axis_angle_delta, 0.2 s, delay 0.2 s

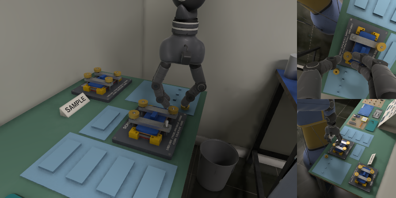R 478 38 893, -1 1 -100, 57 82 0, 29, tips 0 -27 176, 15 25 178, -15 25 178. Camera 114 341 1157, 75 -44 -50, -49 -87 4

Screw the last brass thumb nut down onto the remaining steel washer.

position: 1.0 -1.6 1.7; rotation: 0.01 -0.01 1.00 41.6; gripper: 3.1; thumb: 0.0 -0.1 0.0; index: 0.0 0.1 0.0; middle: 0.0 0.1 0.0
